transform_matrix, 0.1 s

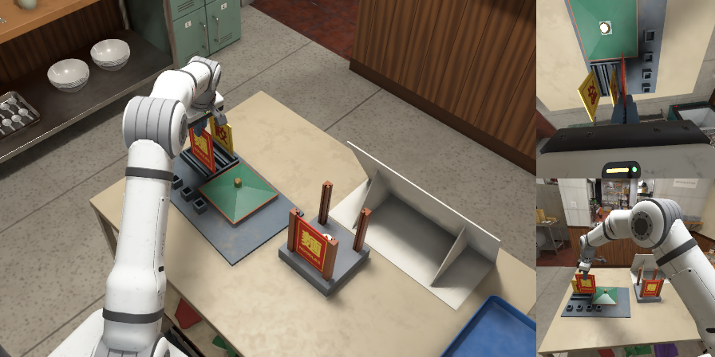R 638 367 210, 5 21 -98, -98 21 0, 2. Base. Camera -85 -384 1207, 53 38 -76, 59 -81 1
matrix: -0.210 -0.977 0.045 0.638 -0.954 0.215 0.209 0.367 -0.214 0.001 -0.977 0.210; gripper: 0.002
base: 0.000 0.000 0.000

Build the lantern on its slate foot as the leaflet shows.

matrix: -0.204 -0.978 0.036 0.628 -0.957 0.207 0.203 0.316 -0.206 0.007 -0.978 0.231; gripper: 0.000
